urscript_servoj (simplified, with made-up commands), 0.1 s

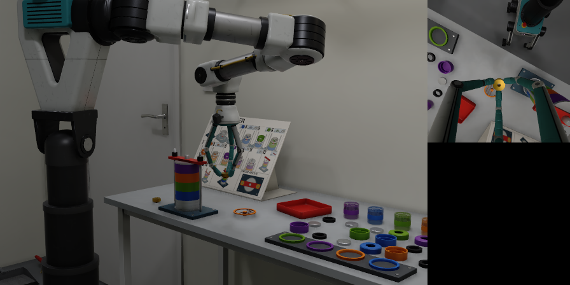R joints 77 61 -100 130 70 -78 4, 435 -230 953, 1 0 -100, 37 93 0, 24, tips 0 -18 199, 16 10 199, -16 9 199. Torso joints 497. Base. Camera -1041 -951 1283, 88 45 -14, 46 -89 -1
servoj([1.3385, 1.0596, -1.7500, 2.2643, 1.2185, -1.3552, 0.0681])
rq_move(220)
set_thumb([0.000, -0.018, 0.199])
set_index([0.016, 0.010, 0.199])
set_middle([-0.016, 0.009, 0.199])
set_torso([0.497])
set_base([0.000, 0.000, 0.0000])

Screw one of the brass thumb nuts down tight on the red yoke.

servoj([1.4464, 1.0682, -1.6665, 2.3173, 1.3796, -1.4662, 0.0279])
rq_move(241)
set_thumb([0.000, -0.009, 0.196])
set_index([0.003, 0.002, 0.194])
set_middle([-0.003, 0.002, 0.194])
set_base([0.000, 0.000, -0.0001])
